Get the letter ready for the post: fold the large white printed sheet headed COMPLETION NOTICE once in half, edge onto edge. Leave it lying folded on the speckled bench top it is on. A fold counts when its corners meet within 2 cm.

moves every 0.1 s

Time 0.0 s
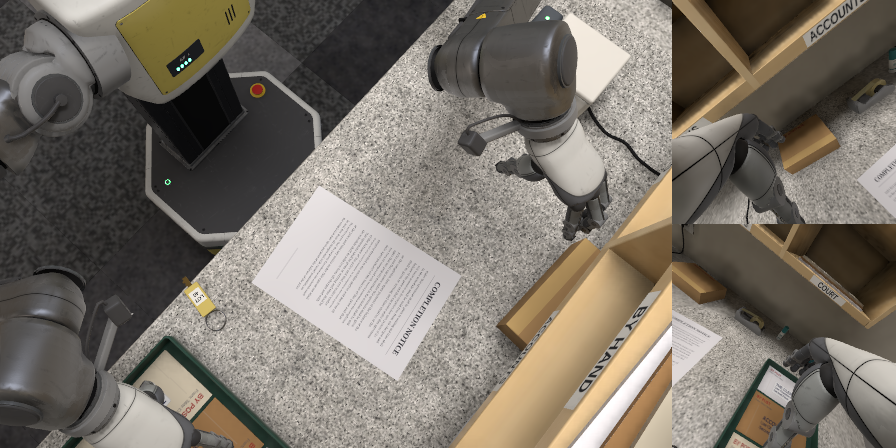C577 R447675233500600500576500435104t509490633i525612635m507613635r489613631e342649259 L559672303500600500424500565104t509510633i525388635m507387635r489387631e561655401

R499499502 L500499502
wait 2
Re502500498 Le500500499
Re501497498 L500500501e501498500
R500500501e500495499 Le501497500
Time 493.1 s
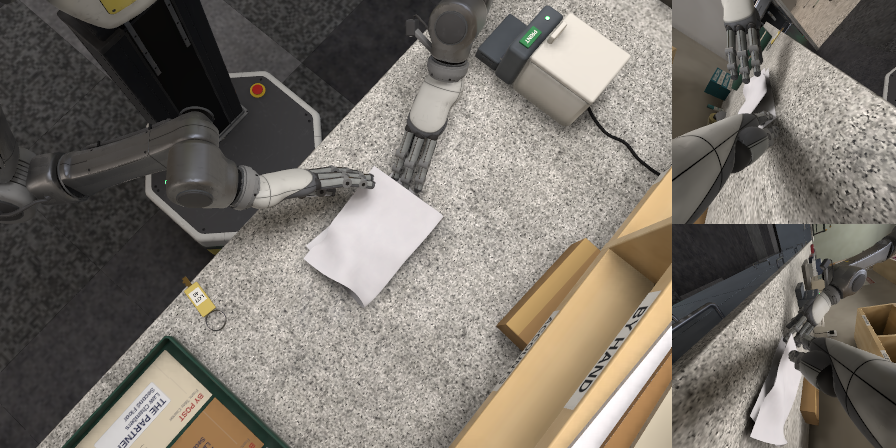C577 R484721305542574448579499562040t530604601i529655604m505666610r481656605e362703317 L536735350529595489551494586039t530395601i529345604m505335610r481344605e565623428

hold
Li501503503
hold
hold
hold
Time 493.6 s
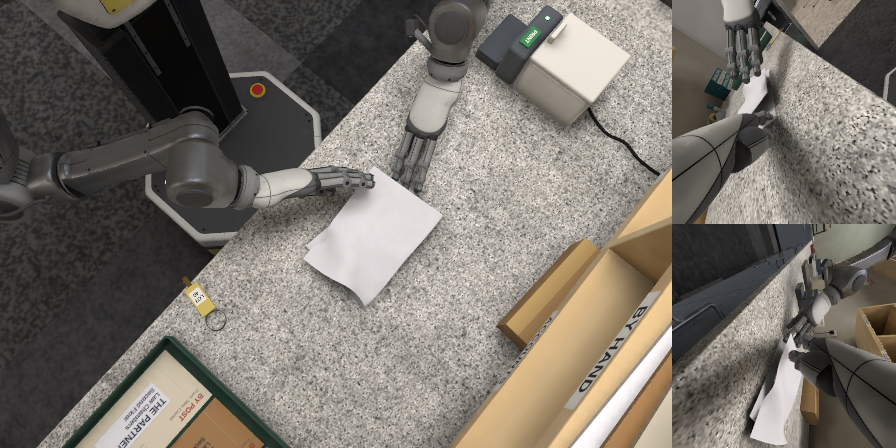C577 R484721305542574448579499562040t530604601i529655604m505666610r481656605e362703317 L536735350529595489550494586039t530395601i529345604m505335610r481344605e565623428

R499509501499500499500
R499519502498500499500
R499522502497500498500
R499519502497500498500
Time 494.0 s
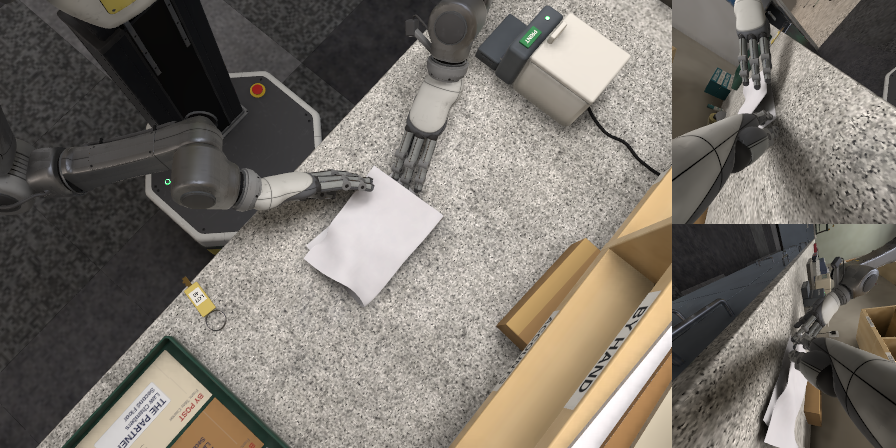C577 R485728305543572446579499562040t530604601i529655604m505666610r481656605e360704320 L536735350529595489550494586039t530395601i529345604m505335610r481344605e565623428

R499514501497500498500
R500510501
R501505500499500499500 Li502503503
R502501499499500499500
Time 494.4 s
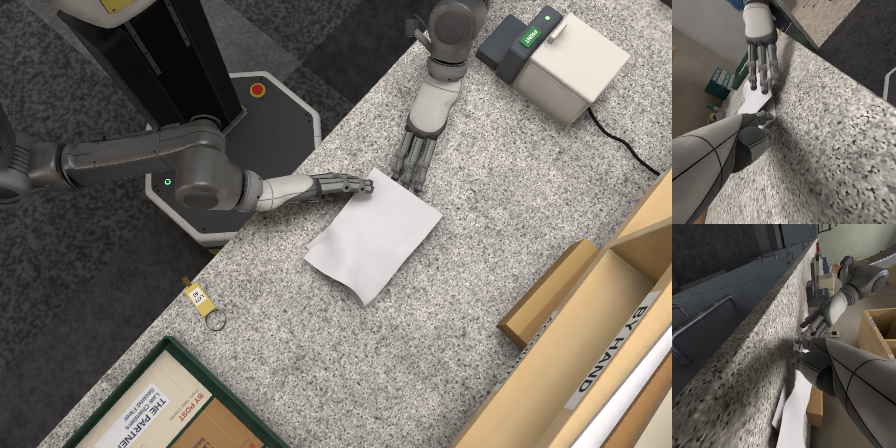C577 R485732305545570444579499562040t530604601i529655604m505666610r481656605e359704323 L536735350529595489550494586039t530395601i529345604m505335610r481344605e565623428

R504500496
R506500495
R508499493
R509499492
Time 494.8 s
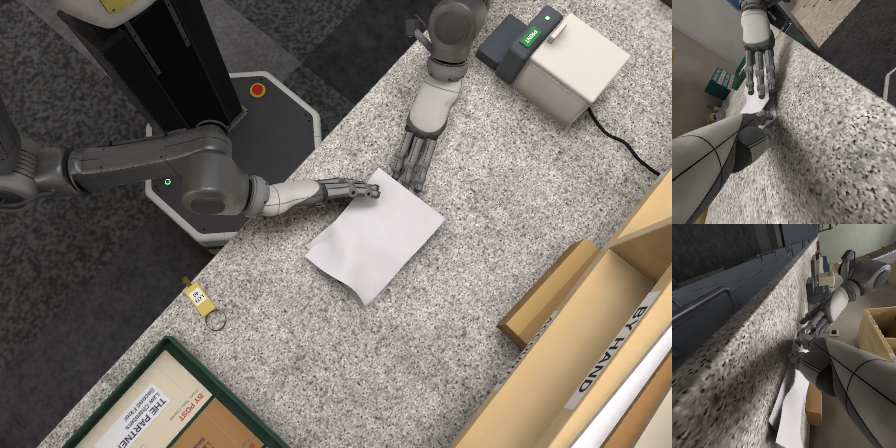C577 R488732303545570444579499562040t530604601i529655604m505666610r481656605e361705321 L536735350529595489550494586039t530395601i529345604m505335610r481344605e565623428

R510499491
R510500491
R507499495 Li501503503
R502499498
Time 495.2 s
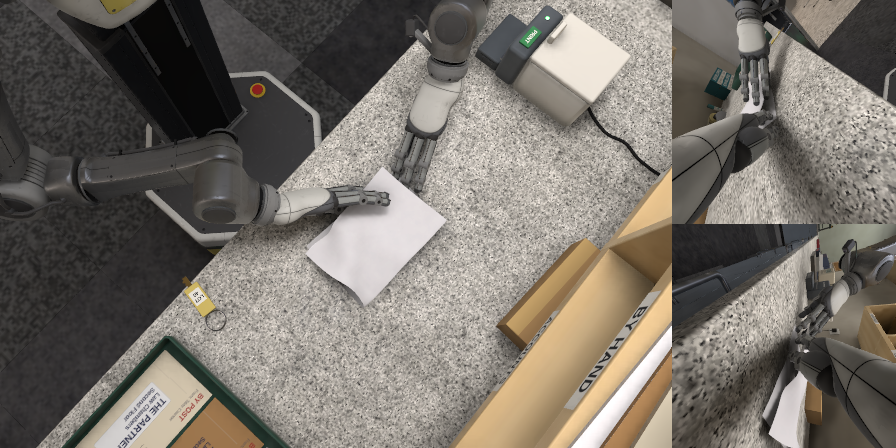C577 R492732300545570444579499562040t530604601i529655604m505666610r481656605e366705318 L536735350529595489550494586039t530395601i529345604m505335610r481344605e565623428

hold
hold
Li501502503
hold
R499499501
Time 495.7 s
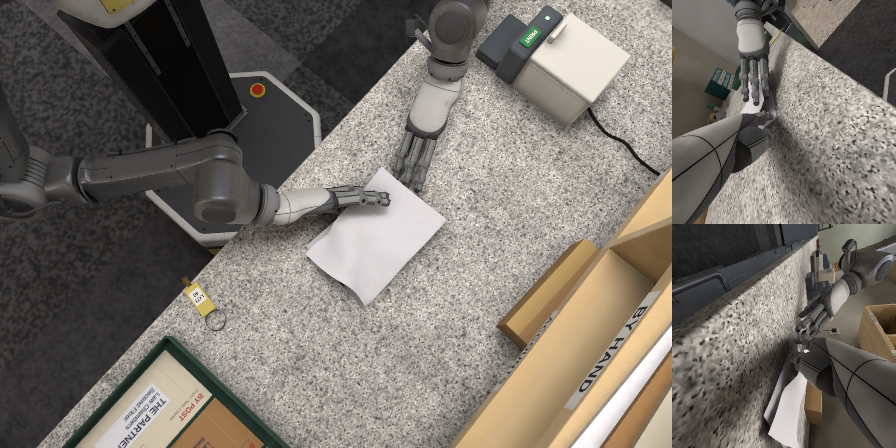C577 R492732300545570444579499562040t530604601i529655604m505666610r481656605e366705318 L536735350529595489550495586039t530395601i529345605m505335610r481344605e565623428

R493499505 L500502500
R485499511 L500504500
R481499513 Li500503503
R483499513 Li501503503
